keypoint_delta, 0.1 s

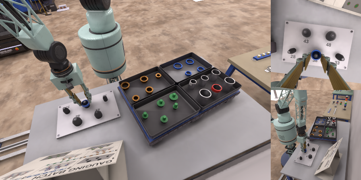R -355 601 441, 0 100 1, -95 0 -33, 47. Base. Camera 666, -6 77 64, 100 7 0

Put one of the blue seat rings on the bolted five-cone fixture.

R500517500491501496509501503 B500500500
